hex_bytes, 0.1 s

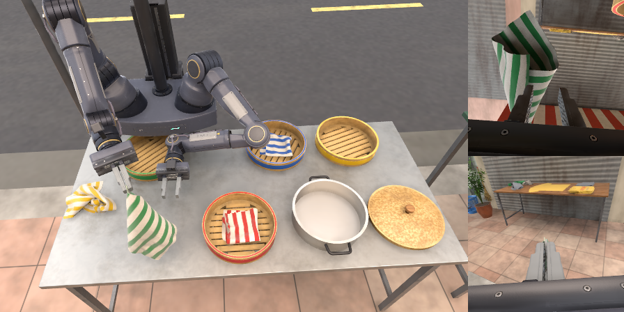R -292 654 464, 47 21 -85, -87 0 -49, 2. L -233 871 587, 4 0 -100, 100 -1 4, 34. Base. Camera 1796, -2 76 65, 100 2 0

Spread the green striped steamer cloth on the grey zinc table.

800800800800800800F9D800800800800800800B0A800800800
